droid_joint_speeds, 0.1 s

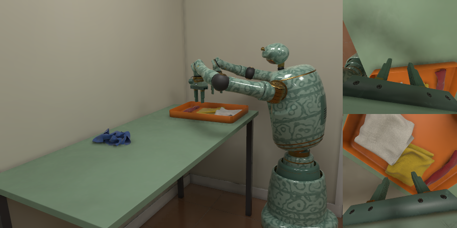R joints 110 18 -73 75 142 -141 -31, 590 -100 150, 3 -2 -100, 60 80 0, 60. L joints 125 46 -94 90 149 -125 -21, 553 263 162, -1 0 -100, 94 -35 0, 43. Torso joints 203. Base. Camera -280 1934 548, 51 -82 -24, -85 -52 -5

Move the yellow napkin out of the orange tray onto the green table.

[-0.25, -0.20, 0.34, -0.30, -0.40, -0.15, -0.81, 0.45, 0.00, 0.00, 0.00, 0.00, 0.00, 0.00, 0.00, 0.61, 0.000, 0.000, 0.000, 0.00]
